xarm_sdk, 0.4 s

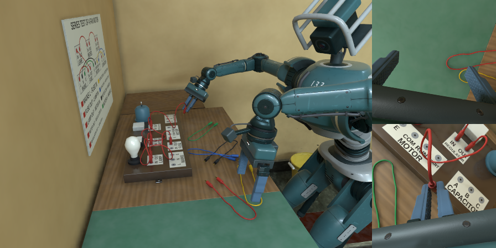R 524 -401 112, 61 25 -75, 73 -56 40, 11. L 444 358 175, 19 0 -98, 0 -100 0, 110. Base. Camera 641 956 595, -8 -92 -38, -99 10 -5
right.set_servo_cartesian([524.4, -400.8, 112.2, 152.3, -31.6, 67.6])
right.set_gripper_position(86)
left.set_servo_cartesian([443.6, 357.7, 175.0, 179.8, -10.7, -0.1])
left.set_gripper_position(850)
base.move(0.0, 0.0, 0.0)

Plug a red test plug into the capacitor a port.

right.set_servo_cartesian([582.9, -433.3, 110.0, 167.2, -41.1, 49.6])
right.set_gripper_position(0)
left.set_servo_cartesian([443.5, 357.6, 174.0, 179.8, -10.7, -0.1])
base.move(0.0, -0.1, 0.0)
